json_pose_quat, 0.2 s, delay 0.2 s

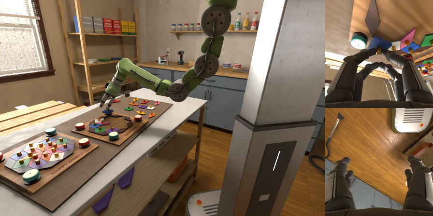R 315 -425 147, 0 0 -100, 0 100 0, 126, tips 18 -74 147, 18 74 147, -18 74 147, -18 -74 147. L 313 688 89, 7 50 -86, -99 13 0, 8, tips 19 12 146, 18 -12 146, -18 -5 146, -18 6 146. Base. Camera -613 558 442, 91 -19 -37, -20 -98 2
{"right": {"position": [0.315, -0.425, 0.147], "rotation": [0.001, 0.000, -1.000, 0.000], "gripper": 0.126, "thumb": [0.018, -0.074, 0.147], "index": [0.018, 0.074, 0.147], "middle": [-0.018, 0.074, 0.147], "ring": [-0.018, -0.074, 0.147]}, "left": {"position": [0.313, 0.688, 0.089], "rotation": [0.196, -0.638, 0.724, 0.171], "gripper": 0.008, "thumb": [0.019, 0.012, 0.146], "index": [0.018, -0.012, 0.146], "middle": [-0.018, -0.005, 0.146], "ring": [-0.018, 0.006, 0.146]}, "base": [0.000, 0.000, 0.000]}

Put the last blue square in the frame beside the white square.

{"right": {"position": [0.315, -0.425, 0.148], "rotation": [0.000, 0.000, -1.000, 0.000]}, "left": {"position": [0.299, 0.680, 0.067], "rotation": [0.194, -0.648, 0.716, 0.174], "gripper": 0.000, "thumb": [0.019, 0.003, 0.143], "index": [0.018, 0.001, 0.140], "middle": [-0.018, 0.007, 0.140], "ring": [-0.018, -0.005, 0.141]}}
